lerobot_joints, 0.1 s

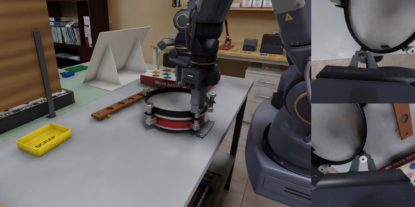R joints -39 40 -30 101 -1 48 134, 457 -105 105, 0 0 -100, 87 -50 0, 23. L joints -11 26 20 126 -37 46 -131, 320 84 106, 0 0 -100, -18 -98 0, 25. Torso joints 497. Base. Camera 141 644 369, 45 -79 -40, -87 -50 1
{"right_j1.pos": -38.5, "right_j2.pos": 40.1, "right_j3.pos": -30.1, "right_j4.pos": 100.7, "right_j5.pos": -0.8, "right_j6.pos": 48.2, "right_j7.pos": 134.1, "right_grip.pos": 21, "left_j1.pos": -11.5, "left_j2.pos": 25.5, "left_j3.pos": 19.5, "left_j4.pos": 126.2, "left_j5.pos": -36.6, "left_j6.pos": 46.3, "left_j7.pos": -131.1, "left_grip.pos": 22, "t1.pos": 497.1, "forward.pos": 0.0, "left.pos": 0.0, "turn_left.pos": 0.0}

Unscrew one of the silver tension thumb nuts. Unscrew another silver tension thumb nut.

{"right_j1.pos": -33.3, "right_j2.pos": 38.5, "right_j3.pos": -22.7, "right_j4.pos": 100.7, "right_j5.pos": -7.4, "right_j6.pos": 48.5, "right_j7.pos": 110.0, "right_grip.pos": 13, "left_j1.pos": -16.6, "left_j2.pos": 24.9, "left_j3.pos": 13.4, "left_j4.pos": 126.3, "left_j5.pos": -33.6, "left_j6.pos": 44.8, "left_j7.pos": -104.4, "left_grip.pos": 13, "t1.pos": 496.8, "forward.pos": 0.0, "left.pos": 0.0, "turn_left.pos": 0.0}
